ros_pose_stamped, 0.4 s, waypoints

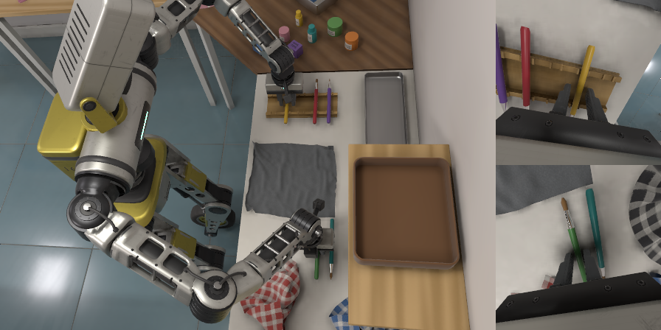R 492 -154 14, 10 0 -100, 99 -2 10, 21. L 383 331 30, -1 1 -100, -100 0 1, 29. Base. Camera 549 -502 1222, -20 44 -88, 98 10 -17
right_pose: {position: {x: 0.4924, y: -0.1540, z: 0.0142}, orientation: {x: 0.713, y: 0.700, z: 0.035, w: 0.035}}
right_gripper: {position: 0.0206}
left_pose: {position: {x: 0.3828, y: 0.3307, z: 0.0299}, orientation: {x: 0.706, y: -0.708, z: -0.005, w: 0.001}}
left_gripper: {position: 0.0287}
base: {forward: 0.0000, left: 0.0000, turn_left: 0.000}

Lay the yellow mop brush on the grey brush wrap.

right_gripper: {position: 0.0146}
left_pose: {position: {x: 0.3828, y: 0.3306, z: 0.0300}, orientation: {x: 0.706, y: -0.708, z: -0.004, w: 0.001}}
left_gripper: {position: 0.0227}
